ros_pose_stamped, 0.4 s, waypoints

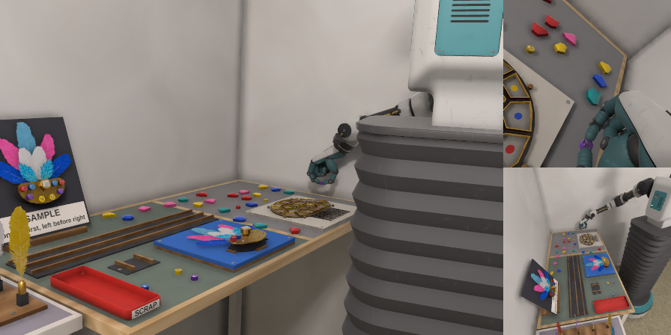R 352 -636 49, 0 -1 -100, 97 -25 0, 3, tips 18 33 106, 18 58 108, 7 44 66, -10 41 59, -22 41 53. Base. Camera 15 962 391, 34 -92 -18, -94 -35 4
pose: {position: {x: 0.3517, y: -0.6355, z: 0.0495}, orientation: {x: 0.789, y: 0.614, z: -0.001, w: 0.003}}
gripper: {position: 0.0026}
thumb: {thumb_x: 0.0177, thumb_y: 0.0335, thumb_z: 0.1062}
index: {index_x: 0.0183, index_y: 0.0581, index_z: 0.1079}
middle: {middle_x: 0.0066, middle_y: 0.0440, middle_z: 0.0662}
ring: {ring_x: -0.0102, ring_y: 0.0412, ring_z: 0.0587}
little: {little_x: -0.0216, little_y: 0.0408, little_z: 0.0531}
base: {forward: 0.0000, left: 0.0000, turn_left: 0.000}

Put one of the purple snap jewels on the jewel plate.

pose: {position: {x: 0.3654, y: -0.5785, z: 0.0612}, orientation: {x: 0.862, y: 0.508, z: -0.002, w: -0.001}}
gripper: {position: 0.0000}
thumb: {thumb_x: 0.0177, thumb_y: 0.0349, thumb_z: 0.1052}
index: {index_x: 0.0186, index_y: 0.0543, index_z: 0.1066}
middle: {middle_x: 0.0066, middle_y: 0.0438, middle_z: 0.0668}
ring: {ring_x: -0.0101, ring_y: 0.0421, ring_z: 0.0598}
little: {little_x: -0.0215, little_y: 0.0407, little_z: 0.0542}
base: {forward: 0.0000, left: 0.0001, turn_left: 0.000}
